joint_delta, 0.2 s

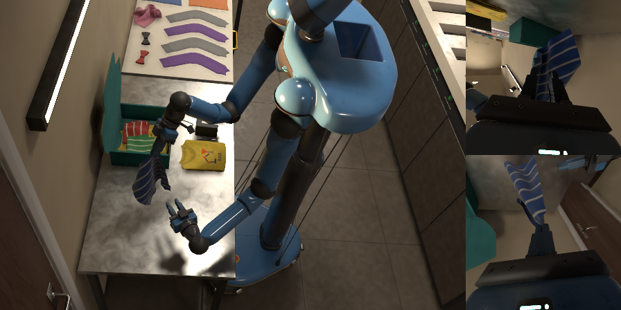R joints -39 26 109 5 -103 16, 506 148 370, 35 39 -85, -46 86 21, 2. L joints 42 -3 83 75 -99 -103, 429 245 171, 49 -84 -22, 87 50 0, 26. Torso joints 813. Base. Camera 388 1124 1653, -11 -61 -79, -99 0 13

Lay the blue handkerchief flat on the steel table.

R500500500500500500498 L483466528511535507500 B500500500
